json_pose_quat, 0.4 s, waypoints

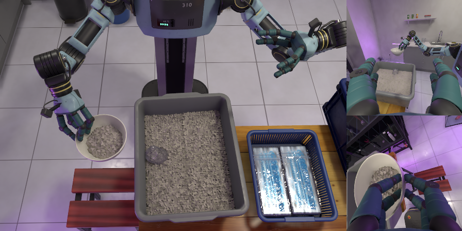R 610 -296 1089, 56 24 -79, -19 -89 -41, 0, tips 18 -9 130, 19 6 130, -19 4 129, -19 -9 129. L 424 265 1226, 24 -97 -7, -97 -24 -3, 112, tips 19 66 131, 19 -66 131, -19 -66 131, -19 66 131. Camera 1027 -25 1921, -50 1 -87, 1 100 0
{"right": {"position": [0.610, -0.296, 1.089], "rotation": [0.177, -0.933, 0.155, -0.273], "gripper": 0.000, "thumb": [0.018, -0.009, 0.130], "index": [0.019, 0.006, 0.130], "middle": [-0.019, 0.004, 0.129], "ring": [-0.019, -0.009, 0.129]}, "left": {"position": [0.424, 0.265, 1.226], "rotation": [0.411, 0.570, -0.459, 0.544], "gripper": 0.112, "thumb": [0.019, 0.066, 0.131], "index": [0.019, -0.066, 0.131], "middle": [-0.019, -0.066, 0.131], "ring": [-0.019, 0.066, 0.131]}}

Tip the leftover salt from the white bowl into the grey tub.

{"right": {"position": [0.614, -0.177, 1.092], "rotation": [0.192, -0.939, 0.109, -0.265], "thumb": [0.019, 0.018, 0.112], "index": [0.019, -0.030, 0.101], "middle": [-0.019, -0.028, 0.105], "ring": [-0.019, 0.022, 0.106]}, "left": {"position": [0.423, 0.265, 1.226], "rotation": [0.411, 0.569, -0.460, 0.544]}}
